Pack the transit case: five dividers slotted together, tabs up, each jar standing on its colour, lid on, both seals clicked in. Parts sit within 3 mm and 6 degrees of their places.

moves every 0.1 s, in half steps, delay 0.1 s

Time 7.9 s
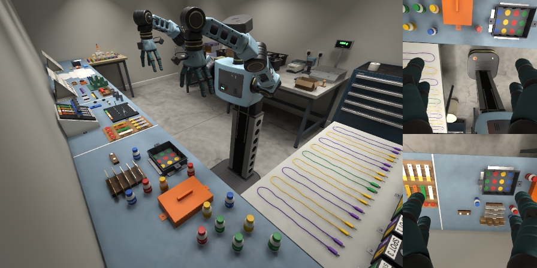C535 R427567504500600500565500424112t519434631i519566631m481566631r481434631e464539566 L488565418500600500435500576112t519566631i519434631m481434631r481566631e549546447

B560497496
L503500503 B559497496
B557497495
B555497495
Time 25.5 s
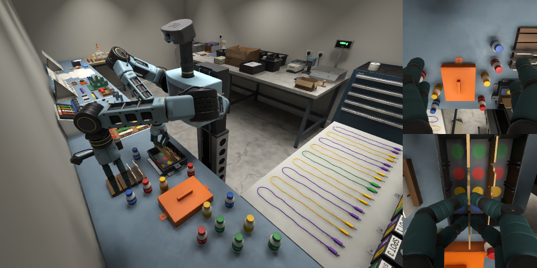C535 R437658452500600500579500562000t518493629i519505630m481505630r481493630e394554491 L421617359500600500439500579112t519566631i519434631m481434631r481566631e497561373

R501500502
hold
R500502500
R498504499
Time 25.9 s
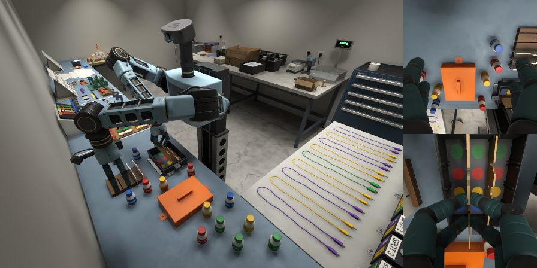C535 R437658452500600500579500562000t518493629i519505630m481505630r481493630e393554491 L421617359500600500439500579112t519566631i519434631m481434631r481566631e497561373

R496510499
R498516499
R499528502t501522487r500533475
R501542502
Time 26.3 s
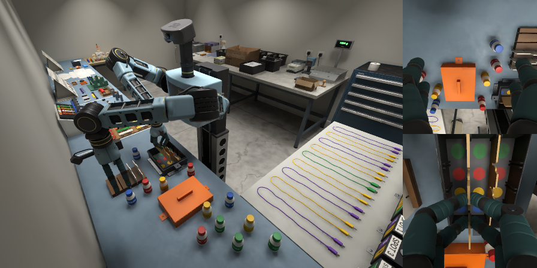C535 R437660452500600500579500562000t518493629i519505630m481505630r481493630e393555490 L421617359500600500439500579112t519566631i519434631m481434631r481566631e497561373

R501554502
R501560502
R501556502
R501548504
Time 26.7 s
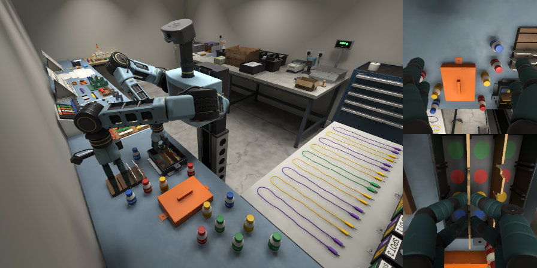C535 R437669452500600500579500562000t519493629i519505630m481505630r481493630e394559486 L421617359500600500439500579112t519566631i519434631m481434631r481566631e497561373

R501534502
R499522502
R499512502
hold
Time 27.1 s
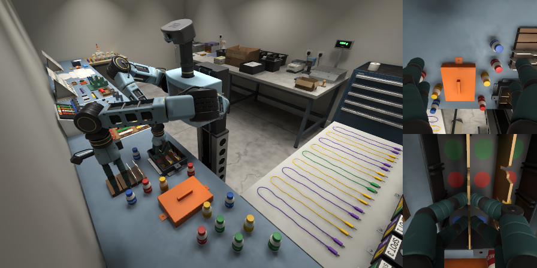C535 R437675452500600500579500562000t519493629i519505630m481505630r481493630e396562482 L421617359500600500439500579112t519566631i519434631m481434631r481566631e497561373

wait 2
R501498502t500517491i500474483m500474483r500527483
R501496502t500506497i500490495m500490495r500510495
R501490502t500499500i500501500m500501500r500499500
R501482502t500497500i500503500m500503500r500497500
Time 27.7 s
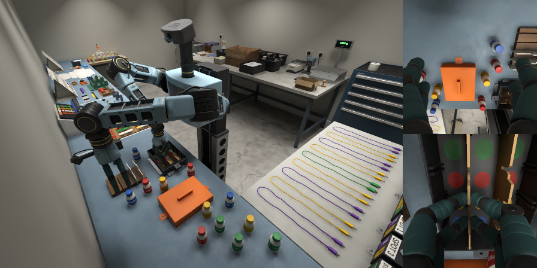C535 R437675452500600500579500562000t519492630i519506630m481506630r481492630e396563481 L421617359500600500439500579112t519566631i519434631m481434631r481566631e497561373

R501462504498500499500t500495500i500505500m500505500r500496500
R498442501t500491501i500511500m500511500r500492500
R487432496495500496500t500493501
R469434486492500493500m500506501
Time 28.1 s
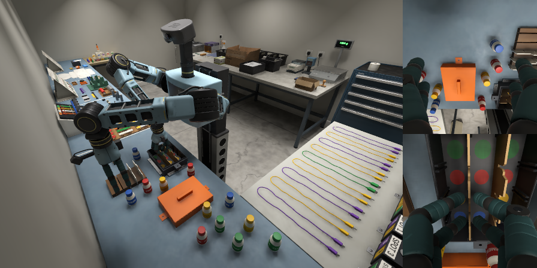C535 R437668452500600499579500562013t519484630i519514631m481514631r481486630e395560484 L421617359500600500439500579112t519566631i519434631m481434631r481566631e497561373

R436452470487500488500i500502500
R402468451480500483500m500501500
R373486436475500480500
R360500430473500479500
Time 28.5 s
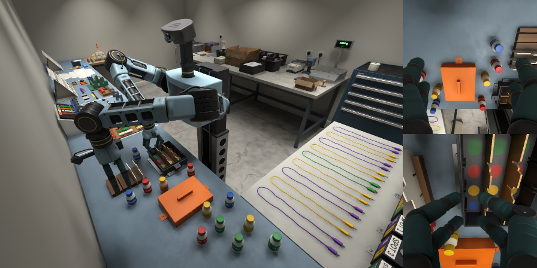C535 R427661446507599492579499562019t519482631i519518631m481518631r481482631e387558496 L421617359500600500439500579112t519566631i519434631m481434631r481566631e497561373

R369514437476500484500
R390528449481502488500
R428542467487502494500
R464550482e489538495
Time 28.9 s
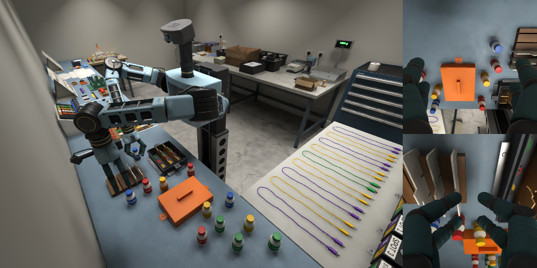C535 R406663435517596479579499562019t519482631i519518631m481518631r481482631e377569508 L421617359500600500439500579112t519566631i519434631m481434631r481566631e497561373

R487540494496500499500e498520487
Re502508488
hold
hold
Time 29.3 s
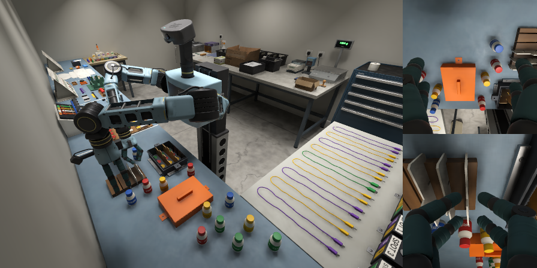C535 R403669434519596477579499561019t519482631i519518631m481518631r481482631e376573507 L421617359500600500439500579112t519566631i519434631m481434631r481566631e497561373

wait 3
R502500501
hold
R502500501
hold
hold
R500518500498500501500t500504500i500496500m500496500r500504500e495522496
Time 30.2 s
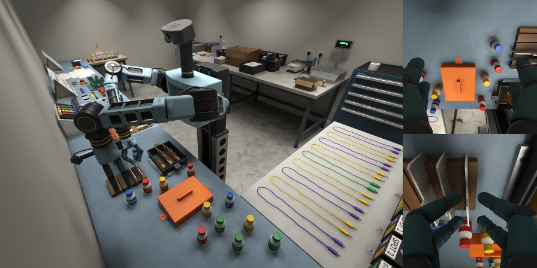C535 R403669433518596477579499561019t519482631i519518631m481518631r481482631e376573507 L421617359500600500439500579112t519566631i519434631m481434631r481566631e497561373

R497536497e491540495
R497542497t500504500i500496500m500496500e489548496
R498534499t500504500i500496500m500496500r500504500e494536494
R499520502t500504500i500496500m500496500
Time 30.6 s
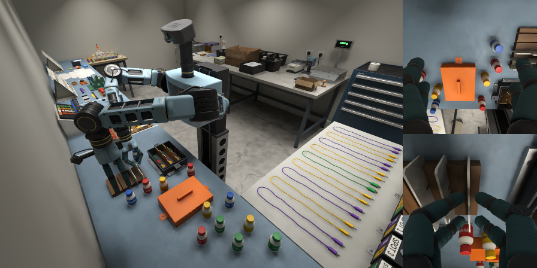C535 R403675433518596477579500562010t519487631i519513631m481514631r481486631e374579506 L421617359500600500439500579112t519566631i519434631m481434631r481566631e497561373

R501512502t500504500i500496500m500496500r500504500
Rt500504500i500496500m500496500r500504500
Rt500504500i500496500m500496500
Rt500504500i500496500m500496500r500504500
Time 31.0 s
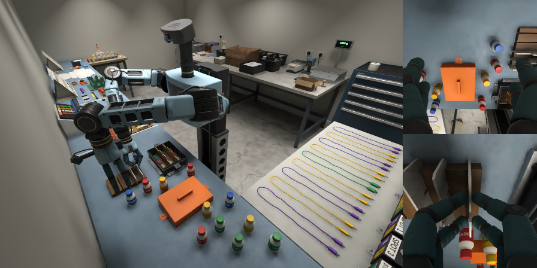C535 R403676433518595476579500561002t519491631i519509631m481510631r481490631e374580506 L421617359500600500439500579112t519566631i519434631m481434631r481566631e497561373

R501496502t500499500i500501500m500495500r500504500
R501478502t500501500i500499500m500499500r500500501
R501454502t500510495i500484492m500485492r500513493
R503422503t500520489i500471483m500473482r500527483
R509398505500498500500t500525484i500465474m500465474r500535474
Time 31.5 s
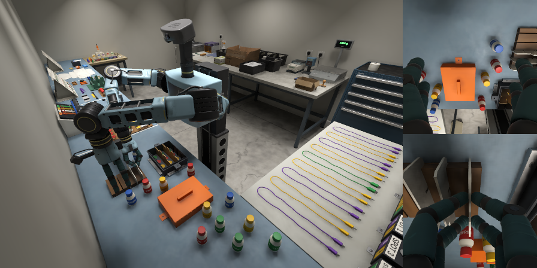C535 R403674433518595476579501561000t519493631i519508631m481507631r481492631e374579507 L421617359500600500439500579112t519566631i519434631m481434631r481566631e497561373

R525400508500484500500i500466475m500467475r500533475
R543414511500466500500t500523486
R564440516500440500500
R578462518502420501500
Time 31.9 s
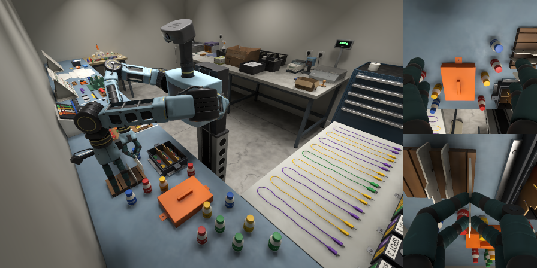C535 R407657434520596478572501569000t519494630i519507630m481506630r481494630e375571512 L421617359500600500439500579112t519566631i519434631m481434631r481566631e497561373

R586480518502402499500
R590490519502394499500
R590496519501390498500e511522443
R590498521501388498500e518520436
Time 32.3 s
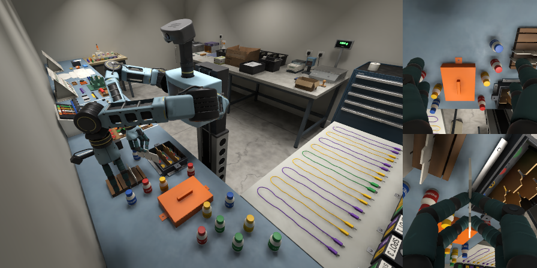C535 R421654437528596492527500596000t519494630i519507630m481506630r481494630e376574505 L421617359500600500439500579112t519566631i519434631m481434631r481566631e497561373

R592500522501388498500e524518428
R594502521501392498500
R592508520501404498500
R584514520501420498500
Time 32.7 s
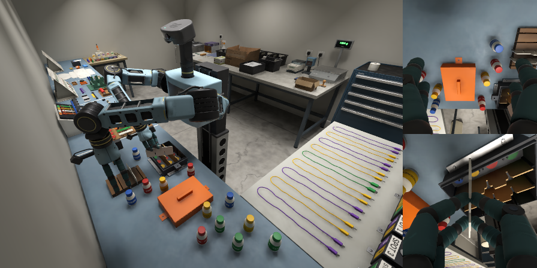C535 R435654440527596510467499594000t519494630i519507630m481506630r481494630e380577493 L421617359500600500439500579112t519566631i519434631m481434631r481566631e497561373

R562524517498444499500
R538532512498466499500
R517526507
hold
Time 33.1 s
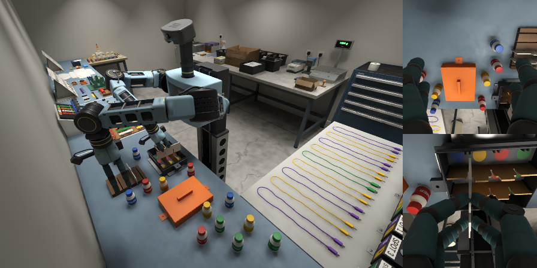C535 R445658443523596518439500579000t519494630i519507630m481506630r481494630e384580486 L421617359500600500439500579112t519566631i519434631m481434631r481566631e497561373

hold
hold
R501500502
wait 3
R499500504
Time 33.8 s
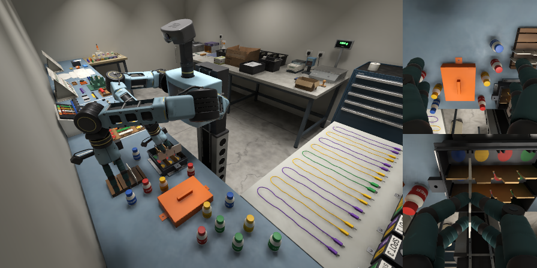C535 R445659443523596518438500579000t519494630i519507630m481506630r481494630e384580486 L421617359500600500439500579112t519566631i519434631m481434631r481566631e497561373

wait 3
R498502501501498498500
R496506499
R496512499
R498520501501498498500
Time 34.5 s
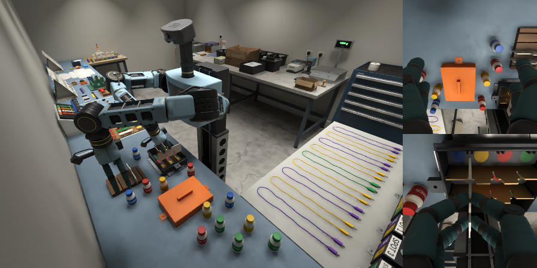C535 R445660443524595518438500578000t519494630i519507630m481506630r481494630e384581486 L421617359500600500439500579112t519566631i519434631m481434631r481566631e497561373

R499530502
R499538504
R499544502
R501544502
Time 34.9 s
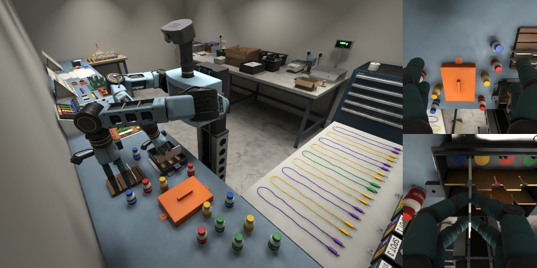C535 R444664442524595519437500578000t519494630i519507630m481506630r481494630e384583485 L421617359500600500439500579112t519566631i519434631m481434631r481566631e497561373

R501546502
R501544504
R499540504
R499534504
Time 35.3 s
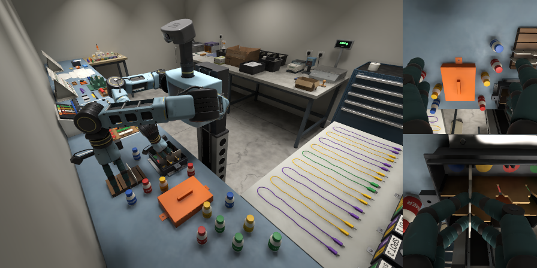C535 R444671442524595519437500578000t519494630i519507630m481506630r481494630e385588484 L421617359500600500439500579112t519566631i519434631m481434631r481566631e497561373

R501526502
R501516502
hold
R499502502
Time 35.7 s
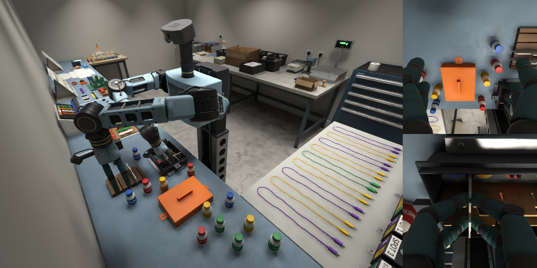C535 R444676442524595519437500578000t519494630i519507630m481506630r481494630e385590483 L421617359500600500439500579112t519566631i519434631m481434631r481566631e497561373

hold
hold
Rt500512494i500481489m500481489r500519489
R501496502t500501500i500501500m500499500r500499500
R501490502t500498500i500502500m500502500r500498500
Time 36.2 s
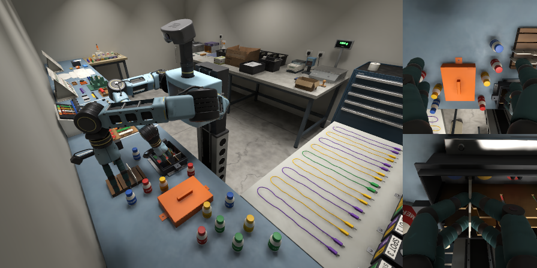C535 R444676442524595519437500578000t519493630i519508631m481507631r481492630e385590483 L421617359500600500439500579112t519566631i519434631m481434631r481566631e497561373

R501482502t500496500i500504500m500504500r500496500
R501464504500502500500t500491500i500509500m500509500r500492500
R499448504500508500500t500490500i500509500m500510500r500491500e495466511
R495434503500518500500t500493500i500506500m500507500r500494500
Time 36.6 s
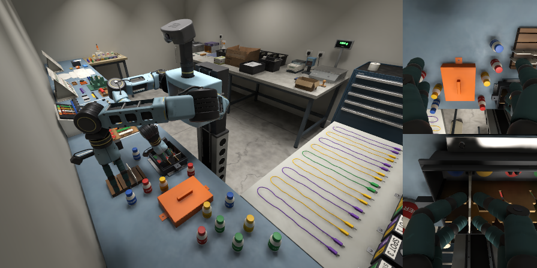C535 R444673442524595519438500578011t519487630i519514631m481513631r481487631e385589484 L421617359500600500439500579112t519566631i519434631m481434631r481566631e497561373

R488430498500530500500
R466440494500544500500
R443456487500556500500
R420474482502572501500
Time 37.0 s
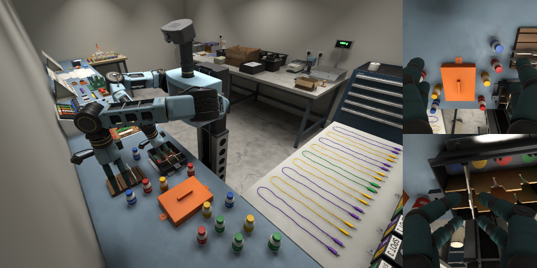C535 R442663441527595514452501588020t519482630i519518631m481518631r481483631e383582488 L421617359500600500439500579112t519566631i519434631m481434631r481566631e497561373

R405488477502586501500
R397494475502596501500
R397498475499600502500
R397500475499602502500
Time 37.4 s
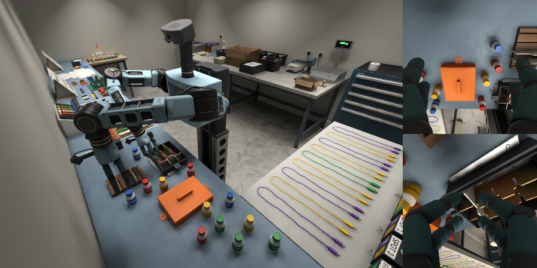C535 R424660436530595499504500600020t519482630i519518631m481518631r481483631e376579501 L421617359500600500439500579112t519566631i519434631m481434631r481566631e497561373

R395500474499602502500e488482546
R393502473499600502500
R392506471499594502500
R403516474499578502500
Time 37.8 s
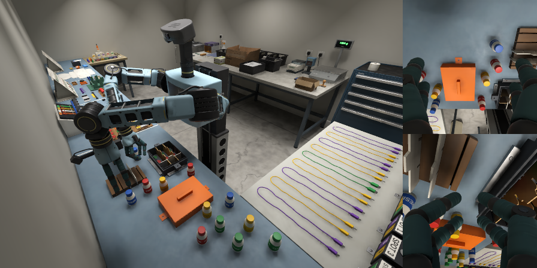C535 R409661432526595485551500586020t519482630i519518631m481518631r481483631e375577507 L421617359500600500439500579112t519566631i519434631m481434631r481566631e497561373

R421526478499562502500
R450540487500540500500
R475544494500524500500
R492536500
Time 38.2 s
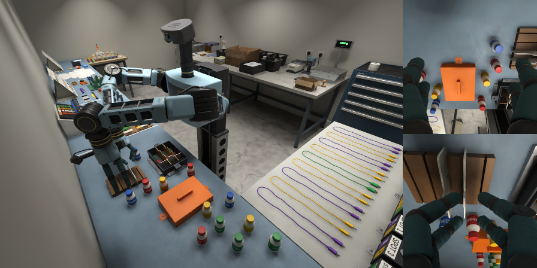C535 R397666428519595477578499563020t519482630i519518631m481518631r481483631e374578508 L421617359500600500439500579112t519566631i519434631m481434631r481566631e497561373

R499520502499504502500
R501506502
hold
hold
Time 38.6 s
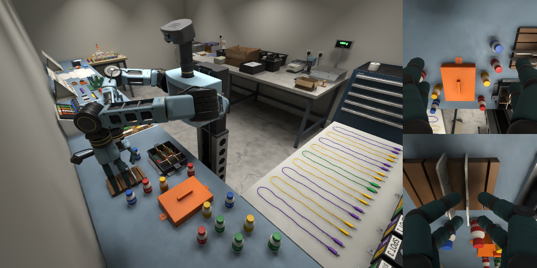C535 R396669428518596477579500561020t519482630i519518631m481518631r481483631e374579507 L421617359500600500439500579112t519566631i519434631m481434631r481566631e497561373

R498518499t500503500i500496500m500496500r500504500
R497536497
R497542497t500503500i500496500m500496500
R499534498t500503500i500496500m500496500r500504500
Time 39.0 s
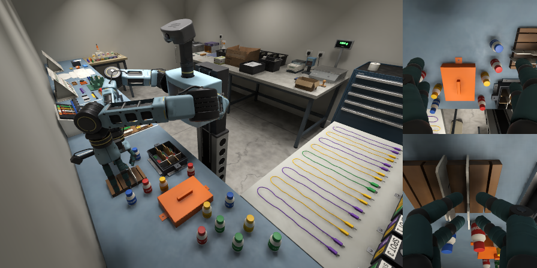C535 R396672428518596477579500561014t519484630i519515631m481515631r481485631e374581506 L421617359500600500439500579112t519566631i519434631m481434631r481566631e497561373

R500520500t500503500i500496500m500496500
R501510502t500503500i500496500m500496500r500504500
R501504502t500503500i500496500m500496500r500504500
Rt500503500i500496500m500496500
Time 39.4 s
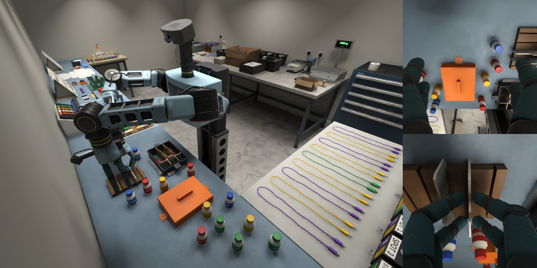C535 R396676427518596477579500562005t519488630i519510631m481510631r481490631e374583505 L421617359500600500439500579112t519566631i519434631m481434631r481566631e497561373

Rt500503500i500496500m500496500r500504500
R501496502t500503500i500495500m500496500r500504500
R501478502t500503501i500501500m500501500r500499500
R501454502t500503499i500493497m500493497r500507497
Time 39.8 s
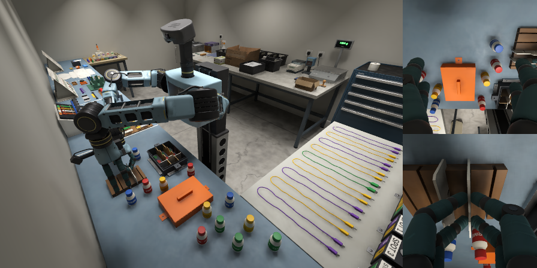C535 R396675427518596477579500561001t519491631i519508632m481508631r481491631e374583505 L421617359500600500439500579112t519566631i519434631m481434631r481566631e497561373

R503422503t500512493i500478487m500478487r500521488
R509398505500498500500t500520487i500466476m500467477r500533478e504450522
R522398515500484500500t500522486i500466474m500466474r500534475e504450526
R540414525500466500500m500466475
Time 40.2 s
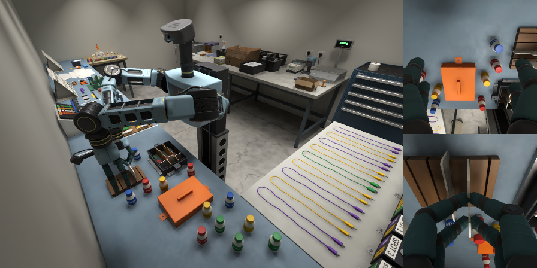C535 R396664428518596477579500562000t519493629i519505630m481506630r481493630e374578508 L421617359500600500439500579112t519566631i519434631m481434631r481566631e497561373

R564440538500440500500
R580464548500418500500i500467475
R587482552502402501500m500467475
R589492552502392499500
